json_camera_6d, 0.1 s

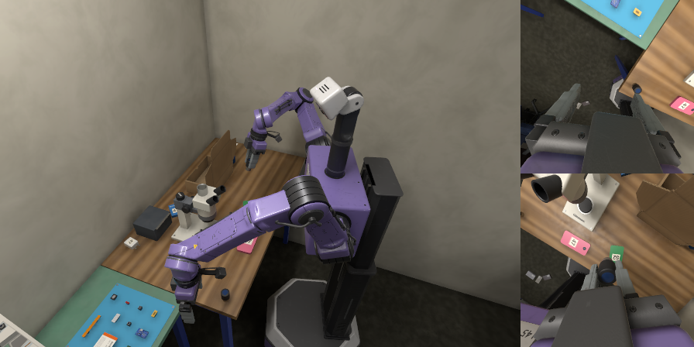R -42 -45 1290, -26 80 54, -39 -60 70, 30. L -194 372 892, -2 78 63, 6 -63 77, 94. Base. Camera 1084, 2 -77 -63
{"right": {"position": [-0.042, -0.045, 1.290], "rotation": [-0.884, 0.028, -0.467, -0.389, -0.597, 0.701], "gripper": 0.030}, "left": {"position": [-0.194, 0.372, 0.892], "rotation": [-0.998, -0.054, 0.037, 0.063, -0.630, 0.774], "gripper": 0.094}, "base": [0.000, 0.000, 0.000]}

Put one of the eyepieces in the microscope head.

{"right": {"position": [-0.047, -0.026, 1.219], "rotation": [-0.885, -0.274, -0.376, -0.132, -0.628, 0.767], "gripper": 0.020}, "left": {"position": [-0.195, 0.373, 0.891], "rotation": [-0.998, -0.054, 0.037, 0.063, -0.631, 0.773], "gripper": 0.094}, "base": [0.000, 0.000, 0.000]}
